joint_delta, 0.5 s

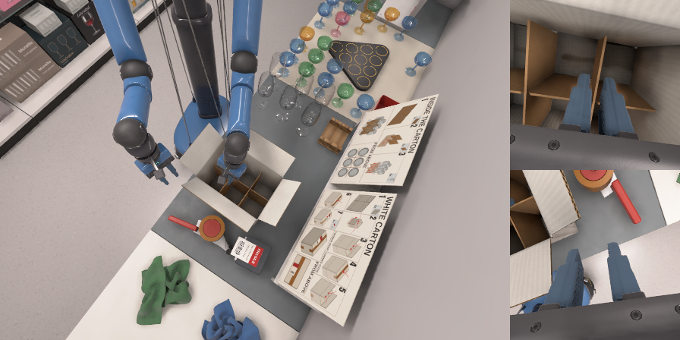R joints -5 29 90 9 -103 153, 638 -130 317, 25 18 -95, 58 -81 0, 30. L joints -12 29 69 8 -85 149, 641 62 203, 20 -18 -96, -69 -72 0, 14. Torso joints 822. Base. Camera 908 56 1105, -30 12 -94, 16 98 7

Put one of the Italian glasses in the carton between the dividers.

R499499502499499501500 L544539632526334491507 B500500500
